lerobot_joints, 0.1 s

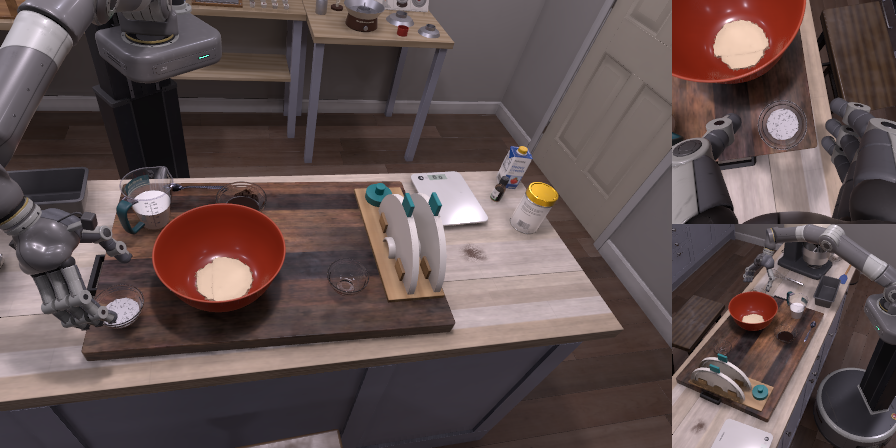R joints 40 63 -20 55 25 87 -47, 641 -455 146, 37 34 -87, 68 -74 0, 117, tips 0 -71 176, 30 69 178, 0 69 178, -30 69 178. Torso joints 862. Base. Camera 1213 -575 852, -41 56 -72, 72 68 12
{"j1.pos": 39.9, "j2.pos": 63.5, "j3.pos": -19.6, "j4.pos": 55.0, "j5.pos": 25.2, "j6.pos": 86.6, "j7.pos": -47.2, "grip.pos": 77, "thumb_x.pos": 0.0, "thumb_y.pos": -71.0, "thumb_z.pos": 175.8, "index_x.pos": 30.3, "index_y.pos": 69.3, "index_z.pos": 178.4, "middle_x.pos": 0.0, "middle_y.pos": 69.3, "middle_z.pos": 178.4, "ring_x.pos": -30.3, "ring_y.pos": 69.3, "ring_z.pos": 178.4, "t1.pos": 862.4, "forward.pos": 0.0, "left.pos": 0.0, "turn_left.pos": 0.0}

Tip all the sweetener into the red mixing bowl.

{"j1.pos": 40.2, "j2.pos": 65.4, "j3.pos": -19.0, "j4.pos": 54.7, "j5.pos": 26.4, "j6.pos": 84.7, "j7.pos": -47.4, "grip.pos": 77, "thumb_x.pos": 0.0, "thumb_y.pos": -71.1, "thumb_z.pos": 175.7, "index_x.pos": 30.3, "index_y.pos": 69.6, "index_z.pos": 178.3, "middle_x.pos": 0.0, "middle_y.pos": 69.6, "middle_z.pos": 178.3, "ring_x.pos": -30.3, "ring_y.pos": 69.6, "ring_z.pos": 178.3, "t1.pos": 862.3, "forward.pos": 0.0, "left.pos": 0.0, "turn_left.pos": 0.0}
